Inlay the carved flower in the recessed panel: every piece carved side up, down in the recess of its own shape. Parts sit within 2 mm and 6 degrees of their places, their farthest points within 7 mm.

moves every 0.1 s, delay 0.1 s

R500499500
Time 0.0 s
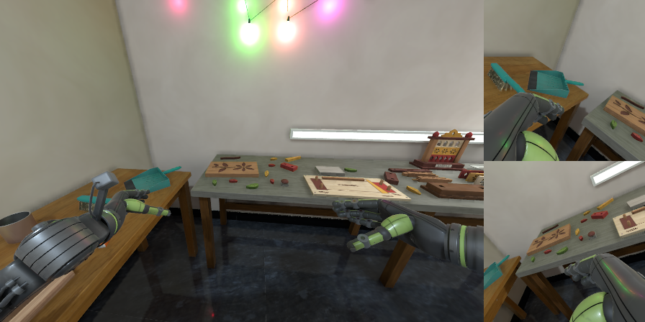C522 R555563318414543526529499596096t515488623i521606624m504606625r487607622l472604602e630589234 L438573346548552571579510439096t515512623i521394624m504394625r487393622l472396602e382598269 E504522

R500497500 L500498500
R500493500e500493500 L500492500e500493500
R500486500e500487500 L500486500e500485499
R500480500e500480500 L499480500e500480500
R499475500e502475501 L499476500e501479503
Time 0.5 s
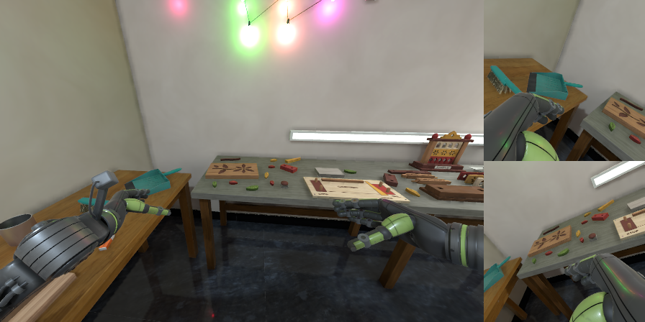C522 R555563318414543526529499596096t515488623i521606624m504606625r487607622l472604602e630589234 L438573346548552571579510439096t515512623i521394624m504394625r487393622l472396602e382599269 E504522

R499475500e501476501 L500475500e501478504
R500479500e500480500 L500478500e500479501
R500481500e500481500 L500480500e500481500
R500480500e500481500 L500480500e500481500
R500479500e500480500 L500480500e500480500
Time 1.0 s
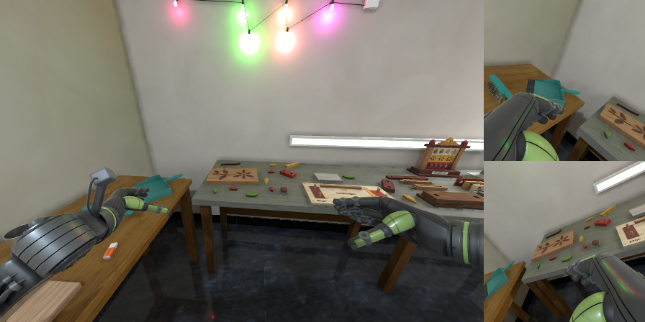C522 R555562318414543526529499596096t515488623i521606624m504606625r487607622l472604602e630588234 L438571346548552571579510439096t515512623i521394624m504394625r487393622l472396602e382599270 E504522

R500480500e500481500 L500480500e500480500
R500481500e500481500 L500481500e500481500
R500481500e500482500 L500481500e500482499
R500481500e499482500 L500481500e500481499
R499480500e500481500 L500480500e500480499
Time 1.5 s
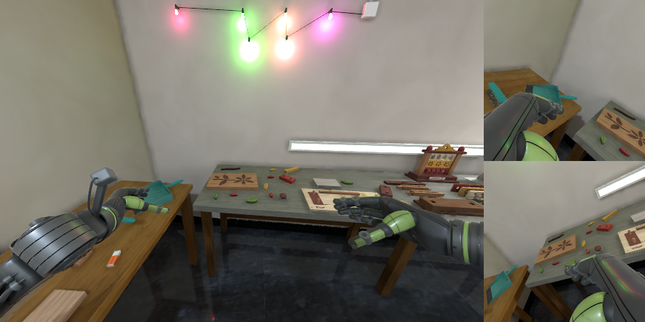C522 R555562318414543526529499596096t515488623i521606624m504606625r487607622l472604602e630588234 L438571346548552571579510439096t515512623i521394624m504394625r487393622l472396602e382599270 E504522

R499481500e499481500 L500481500e500481498
R500484500e498485498 L499484500e499482495
R500490499e498492499 L500491499e499488496
hold
hold
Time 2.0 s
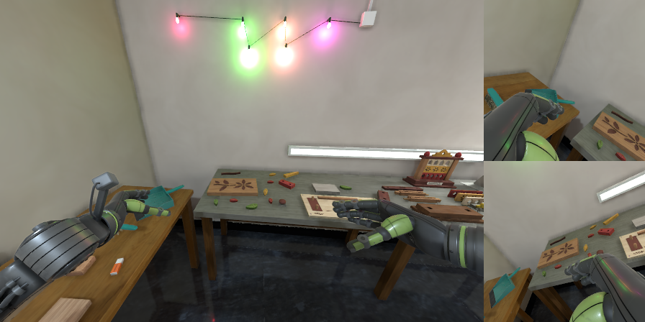C522 R555564318414543526529499596096t515488623i521606624m504606625r487607622l472604602e630589234 L438574346548552571579510439096t515512623i521394624m504394625r487393622l472396602e382599268 E504522

hold
L499498500
R500499500
E499507
E495529
E490559
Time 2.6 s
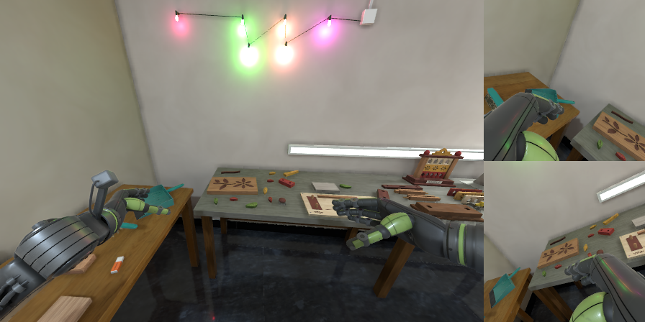C523 R555563318413543526528499596096t515488623i521606624m504606625r487607622l472604602e630588234 L438573346548552571579510439096t515512623i521394624m504394625r487393622l472396602e381598268 E504523

E486584
E485590
E488573
E493544
hold
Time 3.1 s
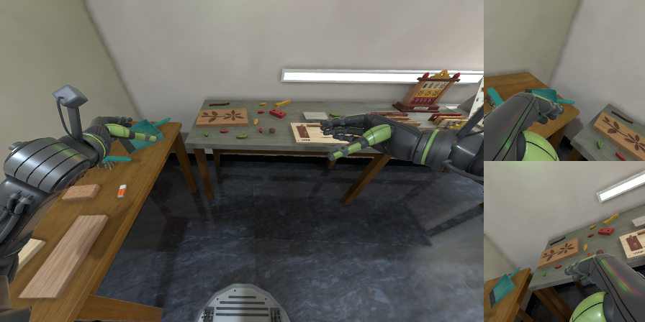C546 R549554324412543520522499598096t515488623i521606624m504606625r487607622l472604602e629580246 L430564344543552574583510445096t515512623i521394624m504394625r487393622l472396602e379589262 E500546

hold
hold
hold
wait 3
R499499499499500501500
R498499499498500504500
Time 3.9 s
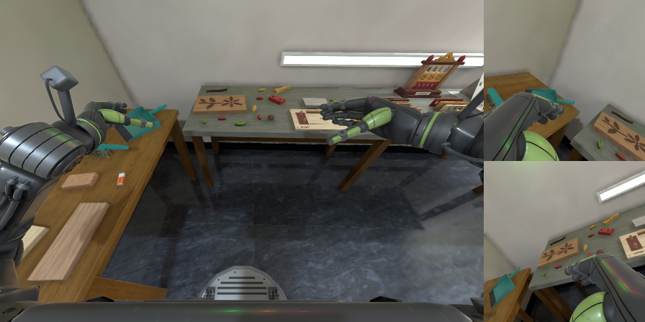C549 R548554325412543519521500598096t515488623i521606624m504606625r487607622l472604602e629579247 L429563344543552574583510445096t515512623i521394624m504394625r487393622l472396602e379588262 E500549

R496498499496500507500e500501499
R494497499495500510500e500499499
R493497500493500512500e500501500
R492497500490500515500e500503500
R492495499488500519500e499503499
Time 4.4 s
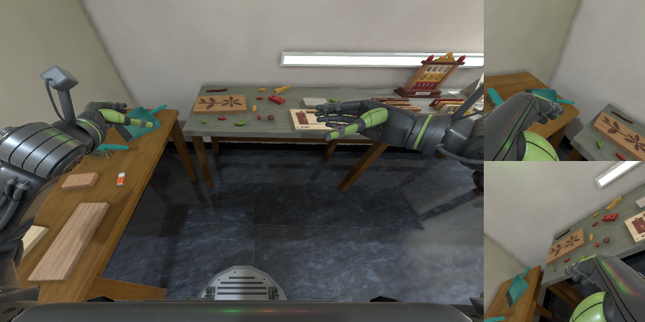C549 R545552325405528516520513597096t515488623i521606624m504606625r487607622l472604602e629579247 L429563344543552574583510445096t515512623i521394624m504394625r487393622l472396602e379588262 E500549

R492495500486500522500e499504498
R492494501484500524500e499505499
R493494502482500526500e498504500
R494494503479500528500e498505500
R496494504477500531500e498506498
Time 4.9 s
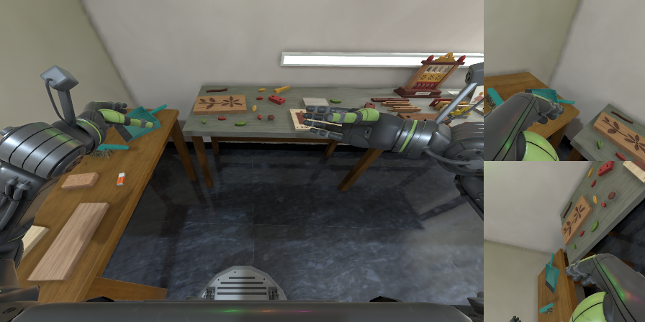C549 R541548325402487513505548587096t515488623i521606624m504606625r487607622l472604602e628581247 L429563344543552574583510445096t515512623i521394624m504394625r487393622l472396602e379588262 E500549

R498494506474500533500e498506498
R501496508472500535500e498506497
R503498510470500536500e498506498
R506501513468499538500e498506498
R508504515466499539500e497507498
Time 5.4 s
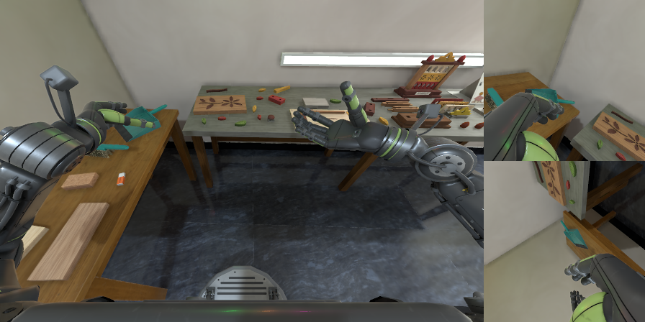C549 R542544331427440533461576552096t515488623i521606624m504606625r487607622l472604602e627585246 L429563344543552574583510445096t515512623i521394624m504394625r487393622l472396602e379588262 E500549

R510509517464499540500
R512513517463499542500
R514519518462499544500
R514524518462499545500
R514529517462500545500
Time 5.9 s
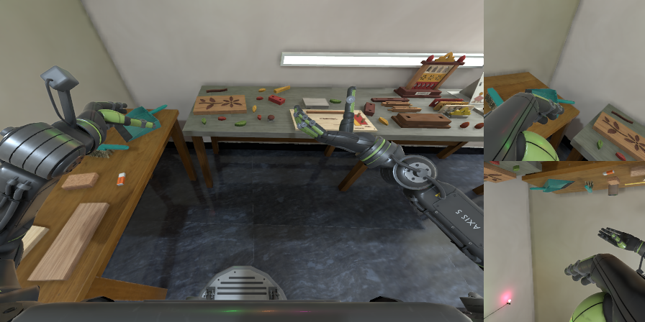C549 R550552343480441578408539506096t515488623i521606624m504606625r487607622l472604602e625589244 L429563344543552574583510445096t515512623i521394624m504394625r487393622l472396602e379589262 E500549

R514535516462500546500
R513539514463501547500e496508496
R514541512464503549500e498505497
R519535511467508552500e497505498
R529519512473514551500e496506500
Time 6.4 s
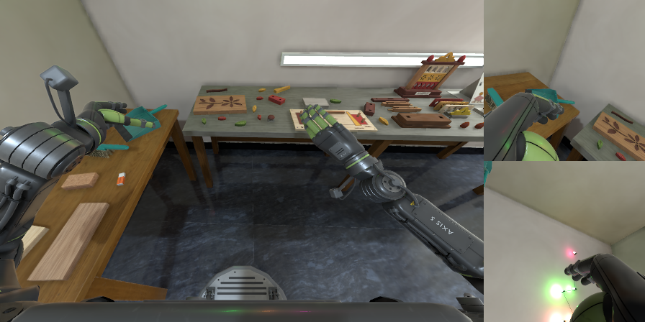C549 R560576352510506599413452511096t515488623i521606624m504606625r487607622l472604602e623593242 L429563344543552574583510445096t515512623i521394624m504394625r487393622l472396602e379588262 E500549

R537503512481519546500e496506503
R539499509485521540500e496506505
R536503504485521536500e496505506
R532509499485520534500e496505506
R526515494484519532500e496505506
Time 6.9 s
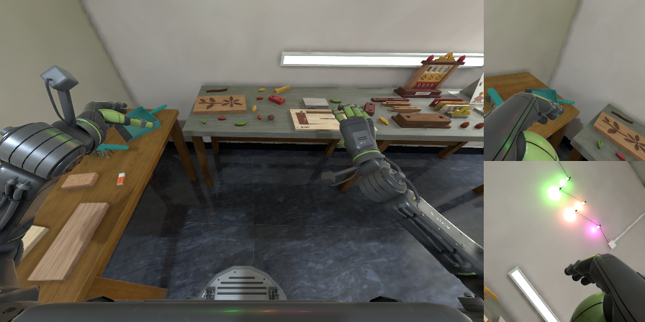C549 R579583356519552583484418555096t515488623i521606624m504606625r487607622l472604602e621596243 L429563344543552574583510445096t515512623i521394624m504394625r487393622l472396602e379588262 E500549

R521519490483518530500e495505506
R515521488484517528500e494506507
R510523487486518526500e493508508
R506524487488518524500e491510509
R503523487489518522500e490511509
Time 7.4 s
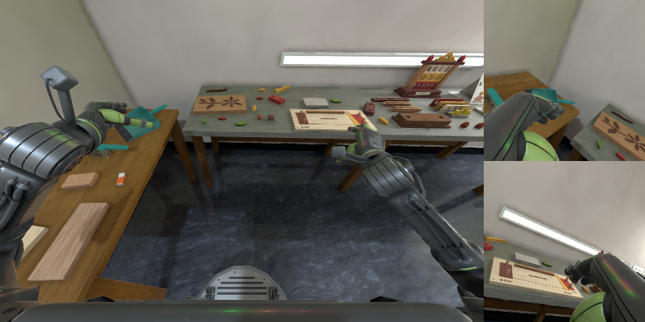C549 R588596349505581559547446570096t515488623i521606624m504606625r487607622l472604602e618600246 L429563344543552574583510445096t515512623i521394624m504394625r487393622l472396602e379588262 E500549

R502522487490518520500e489510510
R500519487491517518500e490509509
R498517487492516516500e491508509
R498515488493514513500e491507508
R497513489493512511500e492506507
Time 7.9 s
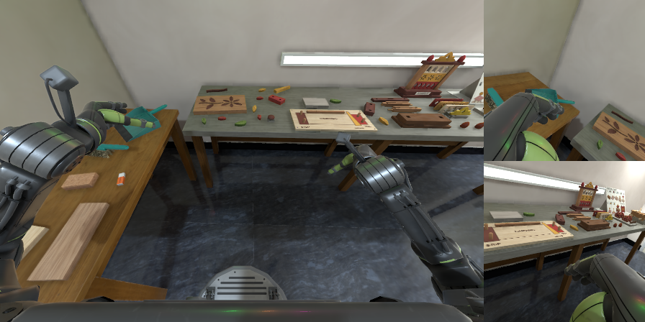C549 R587608341491589545581480555096t515488623i521606624m504606625r487607622l472604602e613605251 L429563344543552574583510445096t515512623i521394624m504394625r487393622l472396602e379588262 E500549

R497510489494511509500e493505507
R497507490495509507500e494504506
R497506492496507505500e495503504
R498504494497505504500e497502503
R499502496498504503500
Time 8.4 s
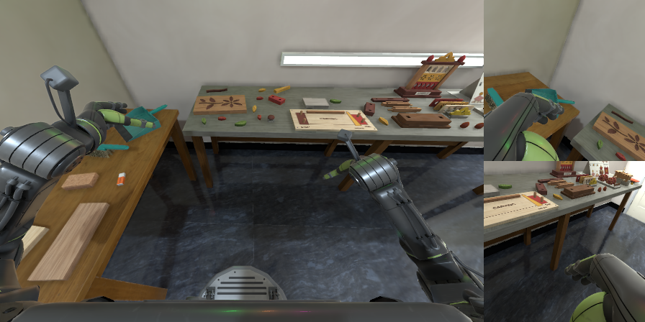C549 R585613336485591539591498541096t515488623i521606624m504606625r487607622l472604602e609608253 L429563344543552574583510445096t515512623i521394624m504394625r487393622l472396602e379589262 E500549

R500501498
hold
R500499499
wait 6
R500498499
Li499500500m500510500r500504501
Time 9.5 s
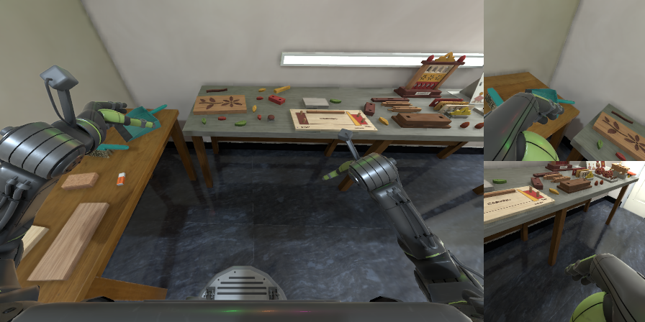C549 R585614335484591538592500539096t515488623i521606624m504606625r487607622l472604602e609609254 L429563344543552574583510445096t515512623i521394624m504394625r487393622l472396602e379588262 E500549

Li497500500m500534493r500524499l501512505
Li495500500m501554471r501557481l505543504
Li495500500m502547457r502558455l507562480
Lm502525463r503536451l505548456
Lr501510469l503520459
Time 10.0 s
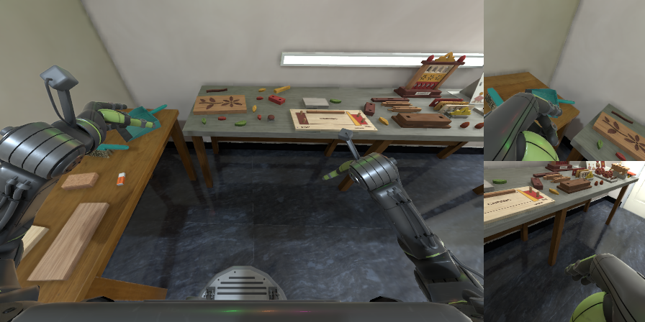C549 R585613335484591538592500539096t515488623i521606624m504606625r487607622l472604602e609609254 L429563344543552574583510445075t515512623i516395624m505449597r489451601l476442604e379588262 E500549

Lm500502493r501501490
Lm500500495r500500498l500499492
Lm500500496r500500498
Ll500499497
Lr500500498
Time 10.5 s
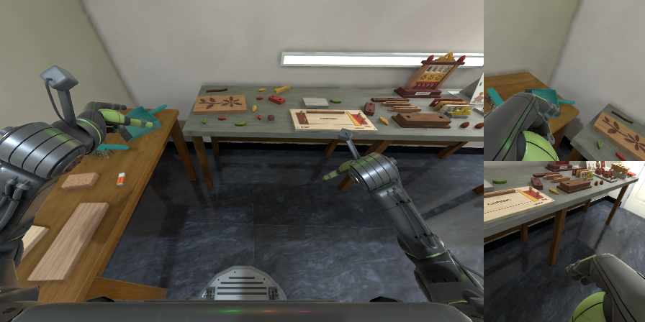C549 R585613335484591538592500539096t515488623i521606624m504606625r487607622l472604602e609609254 L429563344543552574583510445072t515512623i515395624m506456575r490460570l479461561e379588262 E500549

Lr500500498
hold
Rm500499500
Ri498500500m500488501r500494501l500499501 Lr500499499
Ri496500500m500457488r500467498l502482507
Ri495500500m501443464r502439474l505451500
Rm502458455r502446453l507438474
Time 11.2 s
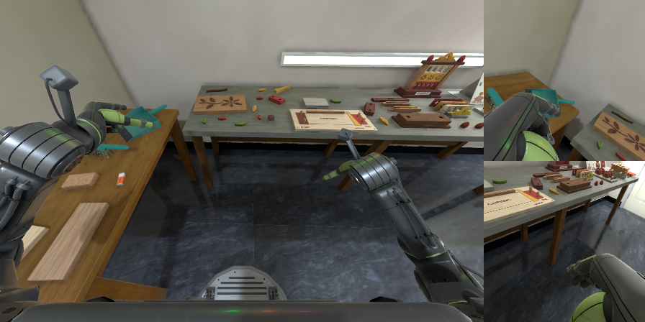C549 R585613335484591538592500539093t515488623i519606624m504587624r487594623l472599605e609609254 L429563344543552574583510445072t515512623i515395624m506456574r490460567l479461559e379588262 E500549

Ri498500500m502482467r504472453l505458452
Rr502494474l503486463
Rm500498493r500499492l500502483
Rr500500495l501501494
Rm500500497
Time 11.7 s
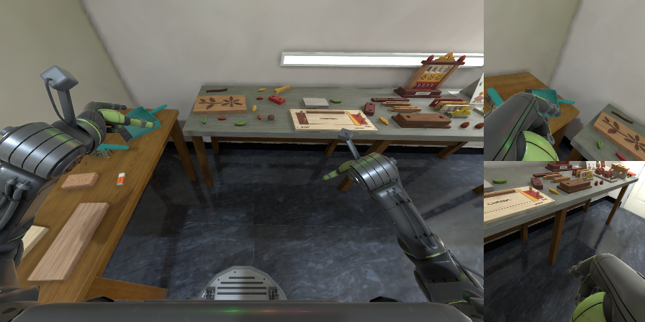C549 R585613335484591538592500539072t515488623i515605624m506544577r490540570l478539563e609609254 L429563344543552574583510445072t515512623i515395624m506456574r490460566l479461559e379588262 E500549

hold
hold
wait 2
R501505499499500500500t500509502i500491502 L499505498498503501500t500491502i500515502
R501509499t500512502i500489502 L497511498496506502500t500488502i500516502
R500506499t500513501i500486501 L494517497495508503500t500487501i500507501
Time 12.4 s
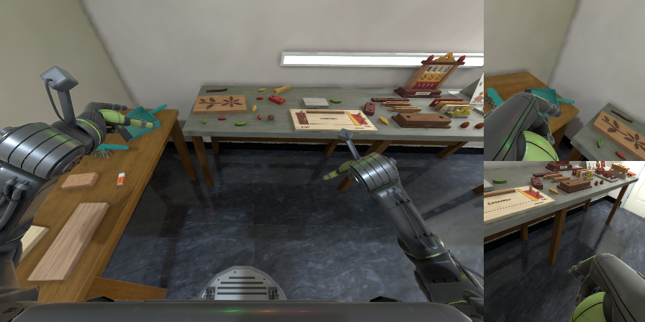C549 R585614335484591537592500539068t515490624i515603625m506544574r490540567l479539560e608609254 L429564343544553573582510444068t515510624i515399625m506456574r490460566l479461559e378588261 E500549

Rt500503501i500496501r500501499 L492523496493510504500t500491500i500503500
Rt500514501i500486501m500500497r500500497l500501498 L492527496492512505500t500495500i500508500m500500499r500500499
Rt500501499i500498499m500500499r500500499l500501500 L491528497492513506500t500499500i500503500m500500499
Rt500497498i500502498m500500501 L491528497492514507500t500491500i500508500l500500499
Rt500496499i500505499r500500501l500500501 L492528496492513507500t500500499i500497500m500500501l500501500
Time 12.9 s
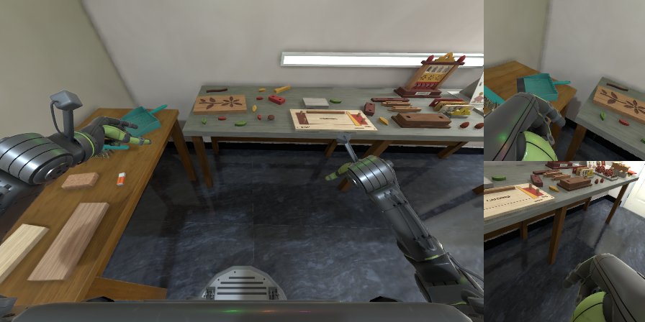C549 R585616335484592537592500539042t515507626i515584627m506544573r490540565l479539559e608609253 L425578341552565555568507427046t515496625i515413626m506456574r490460566l479461559e373586246 E500549

Rt500505500i500494500m500500501 L492529496492513508500e495491484
Rt500518500i501481500m500500497r500501498l500500498 L491529497493513508500r500500501l500500501e495490487
Rt500503500i500497500m500500499r500501500l500499500 L491529497494513508500
Rt500495500i500509500m500500501r500500501 L492530497494513509500
Ri499512500l500500501 L492529497494513509500
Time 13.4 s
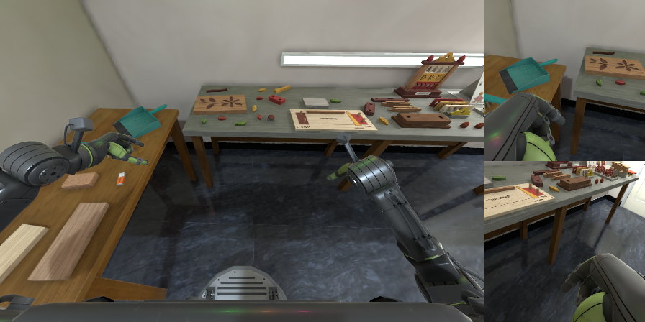C549 R585616335484592537592500539032t515513625i516577626m506544573r490541565l479539559e608609253 L420596338552579531547504412047t515496624i515411626m506456575r490460566l478461560e371581237 E500549

L492529496494513509500
L493527496495512509500
L494525497496511508500
L495519498498508507500
L496513498499506505500
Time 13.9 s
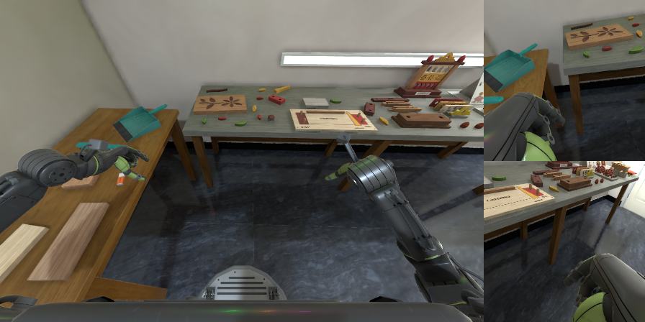C549 R585616335484592537592500539047t515504625i515589626m506544574r490540566l478539560e609609253 L416612336544589511524500403048t515496624i515411626m506456575r490460566l478461560e369576237 E500549

L499506498
hold
hold
L500499500
hold
B503498500
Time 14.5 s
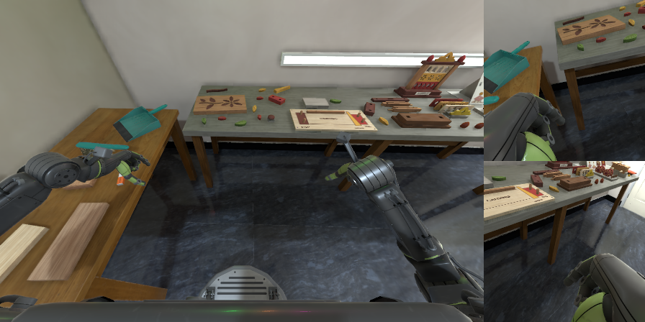C549 R585616335484592537592500539047t515504625i515589626m506544574r490540566l478539560e608609253 L414616335540591508518500402048t515496624i515411626m506456575r490460566l478461560e369576237 E500549

B509495500
B517491499
L502500502499500501500 B524487499
B529483499
R502501502 L502499503 B535480499
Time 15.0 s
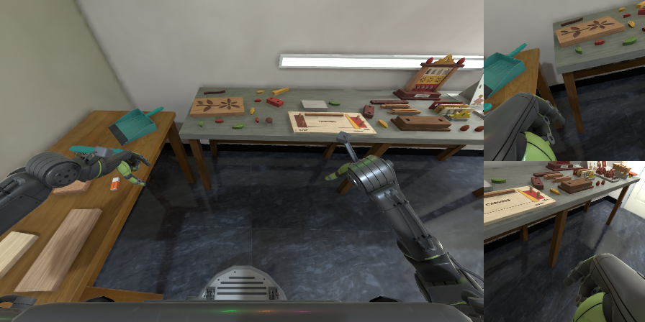C549 R585616336485592537592500539047t515504625i515589626m506544574r490540566l478539560e608609252 L415616335540591508518500402048t515496624i515411626m506456575r490460566l478461560e369576236 E500549

B540477499
B545474499
B549472498
L501500501 B553470498
B556468498
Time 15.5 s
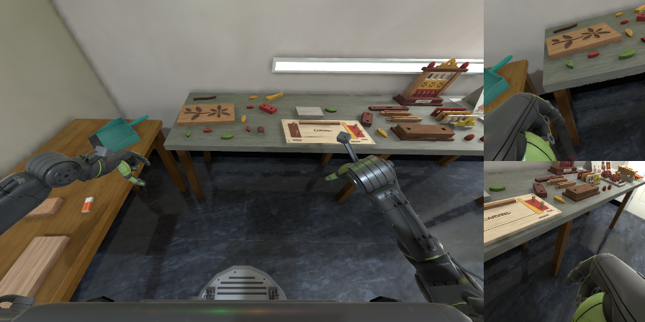C549 R585616335484592537592500539047t515504625i515589626m506544574r490540566l478539560e607609250 L415616335540591508518500402048t515496624i515411626m506456575r490460566l478461560e367576235 E500549

B558466498
B560466498
B560466498
B560465498
B560465498
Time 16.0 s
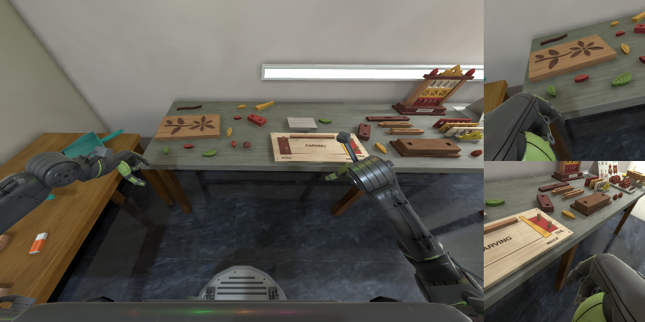C549 R585616335484592537592500539047t515504625i515589626m506544574r490540566l478539560e607609249 L414616335540591507518500402048t515496624i515411626m506456575r490460566l478461560e367576234 E500549

B559467498
B556468498
B553470499
B549472499
B545474498
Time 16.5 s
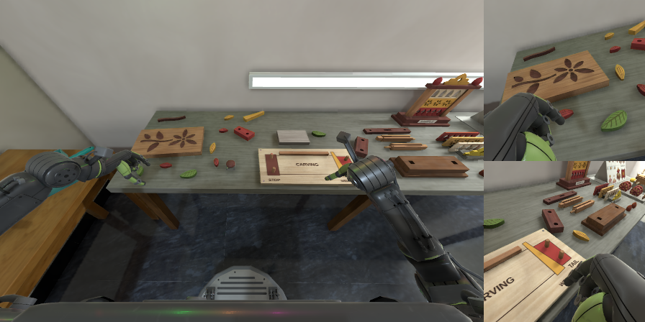C549 R585616335484592537592500539047t515504625i515589626m506544574r490540566l478539560e607609250 L414616335540591507518500402048t515496624i515411626m506456575r490460566l478461560e367576234 E500549

B541476498
B536480499
B530483499
B523486499
B517490500
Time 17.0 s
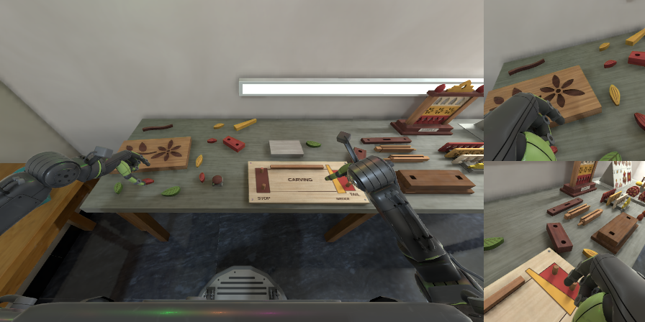C549 R585616335484592537592500539047t515504625i515589626m506544574r490540566l478539560e607609251 L414616335540591507518500402048t515496624i515411626m506456575r490460566l478461560e368576235 E500549

B511494500
hold
hold
hold
hold
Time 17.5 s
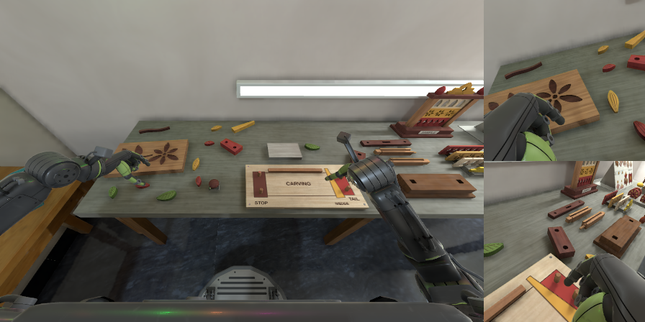C549 R585616335484592537592500539047t515504625i515589626m506544574r490540566l478539560e609609253 L415616335540591507518500402048t515496624i515411626m506456575r490460566l478461560e369576237 E500549

hold
hold
hold
hold
hold
L494501501t500486501i500510500
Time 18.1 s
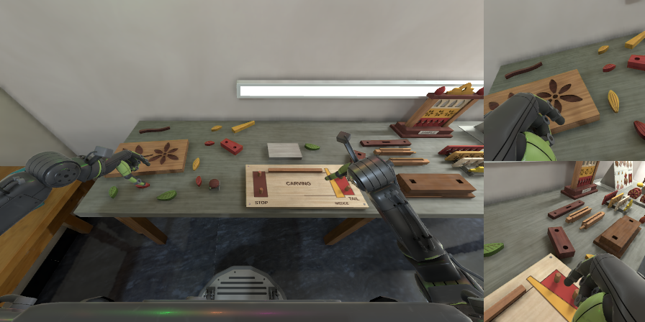C549 R585616335484592537592500539047t515504625i515589626m506544574r490540566l478539560e609609253 L414616335540591507518500402048t515496624i515411626m506456575r490460566l478461560e369576237 E500549

L488504503
L482506504501500500500t500488500i500510499
L477508505t500496500i500507500
L471510506501500500500t500494499i501509499m500500499r500500499l501500499
L467511508t500499500i500504500l501500500
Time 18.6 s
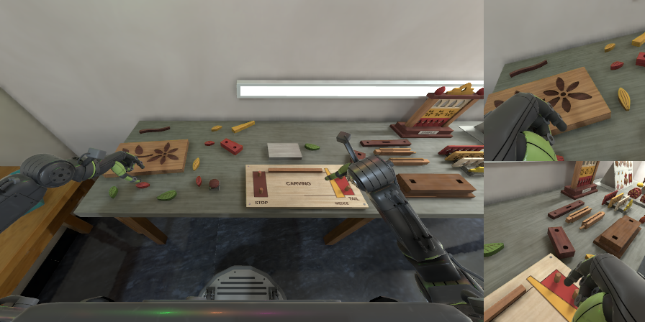C549 R585616335484592537592500539047t515504625i515589626m506544574r490540566l478539560e609609253 L407619337540591508518501402028t515482625i515423625m506456575r490460566l478461560e369576236 E500549

L465513508501500501500t500497500i500503500
L466514508502500501500t501490498i501511498m500500499r500500499l500500499
L472517506t500499500i500501500m500500501r500500501l499500500
L479519504m500500501r500500501l500500501
L488518503t499504501i499495501l500500501
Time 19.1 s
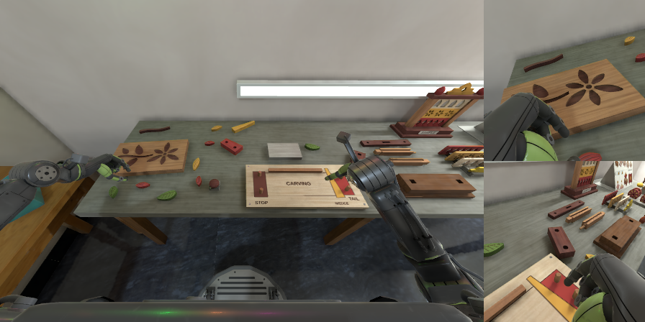C549 R585616335484592537592500539047t515504625i515589626m506544574r490540566l478539560e609609253 L389627341540591510518502402014t516474624i516433624m506457573r490460566l479461559e370580237 E500549

L495515501
L499507500
hold
hold
L501499499
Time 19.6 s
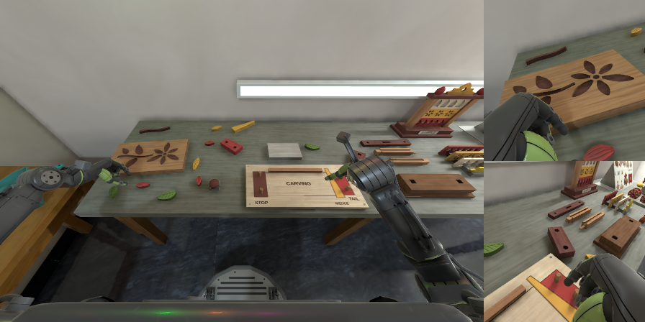C549 R585616335484592537592500539047t515504625i515589626m506544574r490540566l478539560e609609253 L385634342540591510518503402021t515478625i515429625m506457574r490460567l478461560e372584238 E500549

hold
L504501500
L509503500
L515507500500501500500
L520511501
L519515501499500500500
